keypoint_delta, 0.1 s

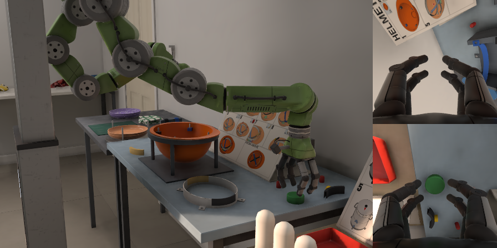R 309 427 1068, 0 100 0, -42 0 91, 52, tips 18 -34 147, 18 34 147, -18 34 147, -18 -33 147. L 51 223 1667, 70 64 32, -71 69 15, 28, tips 18 22 147, 18 -22 146, -18 -22 146, -18 22 146. Base. Camera 1293, 0 22 98, 100 2 0

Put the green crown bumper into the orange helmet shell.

R499511500502500495498500503t500500500i500500500m500500500r500500500 L500500500496503500503497499t500501500i500499501m500499501r500501501 B500500500
